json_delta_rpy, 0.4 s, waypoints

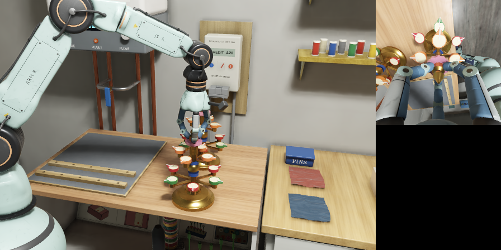R 287 -429 231, -1 3 -100, -74 67 3, 20, tips 0 -18 146, 16 9 146, -16 9 146. Base. Camera -695 -660 676, 90 23 -38, 25 -97 0

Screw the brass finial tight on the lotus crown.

{"arm": {"position": {"x": 0.0, "y": 0.1, "z": 1.2}, "rotation": {"roll": -0.2, "pitch": 0.2, "yaw": -6.1}, "grip": 0.04, "thumb": {"thumb_x": 0.0, "thumb_y": 10.0, "thumb_z": -4.0}, "index": {"index_x": -12.0, "index_y": -7.0, "index_z": -6.0}, "middle": {"middle_x": 12.0, "middle_y": -8.1, "middle_z": -6.0}}, "base": {"forward": -0.6, "left": 0.0, "turn_left": 0.0}}
